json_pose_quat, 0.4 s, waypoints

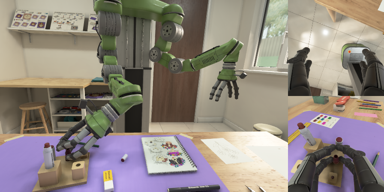R 478 -405 43, 8 -82 -57, -100 -9 0, 0, tips 18 -7 146, 18 6 146, -18 13 147, -18 -15 147. L 399 349 132, 0 0 -100, 0 -100 0, 126, tips 18 74 147, 18 -74 147, -18 -74 147, -18 74 147. Base. Camera 914 -351 301, -89 39 -23, 40 92 3
{"right": {"position": [0.478, -0.405, 0.043], "rotation": [0.310, 0.656, -0.597, 0.342], "gripper": 0.000, "thumb": [0.018, -0.007, 0.146], "index": [0.018, 0.006, 0.146], "middle": [-0.018, 0.013, 0.147], "ring": [-0.018, -0.015, 0.147]}, "left": {"position": [0.399, 0.349, 0.132], "rotation": [0.001, -1.000, 0.001, 0.000], "gripper": 0.126, "thumb": [0.018, 0.074, 0.147], "index": [0.018, -0.074, 0.147], "middle": [-0.018, -0.074, 0.147], "ring": [-0.018, 0.074, 0.147]}, "base": [0.000, 0.000, 0.000]}

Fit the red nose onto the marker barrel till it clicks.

{"right": {"position": [0.490, -0.412, 0.133], "thumb": [0.018, -0.005, 0.145], "index": [0.018, 0.003, 0.145], "middle": [-0.018, 0.007, 0.145], "ring": [-0.018, -0.009, 0.145]}}
